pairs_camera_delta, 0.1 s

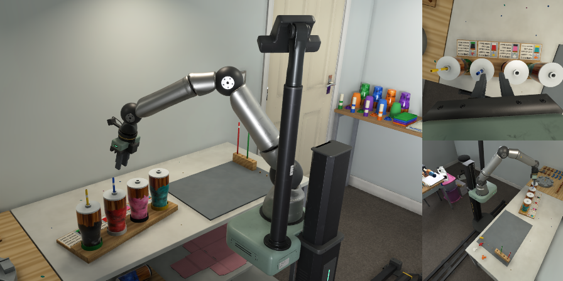R -340 91 1569, -27 83 48, 49 -31 81, 26. Base. Camera 986, 2 -93 -38

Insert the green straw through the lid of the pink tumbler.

position x=+33 y=-23 z=+35 rotation rx=-0.1 ry=+2.1 rz=+0.6 | base forward=+0 left=+0 turn_left=+0.0
